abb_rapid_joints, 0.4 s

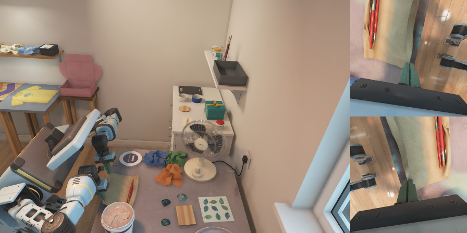R joints 153 35 -91 130 -82 81 4, 434 -81 51, 22 14 -96, 97 0 22, 2. L joints 149 40 -84 134 -82 85 4, 419 106 55, 22 -14 -97, -97 1 -22, 2. Torso joints 164. Base. Camera 786 -988 1129, 0 86 -52, 100 3 6
T_ROB_R: MoveAbsJ [153.1,35.3,-90.6,129.9,-82.4,80.7,4.3], vmax, fine, tool0;
T_ROB_R: g_MoveTo 2.0;
T_ROB_L: MoveAbsJ [149.0,40.1,-84.5,134.1,-82.0,85.5,4.2], vmax, fine, tool0;
T_ROB_L: g_MoveTo 1.8;
Set_torso [164.1];
Set_base [0.0,0.0,0.0];

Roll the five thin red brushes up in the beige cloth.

T_ROB_R: MoveAbsJ [152.2,35.0,-84.3,128.7,-87.4,86.4,3.5], vmax, fine, tool0;
T_ROB_R: g_MoveTo 3.4;
T_ROB_L: MoveAbsJ [151.5,39.2,-80.7,131.4,-85.3,89.2,2.0], vmax, fine, tool0;
T_ROB_L: g_MoveTo 3.3;
Set_base [-0.2,0.0,0.0];
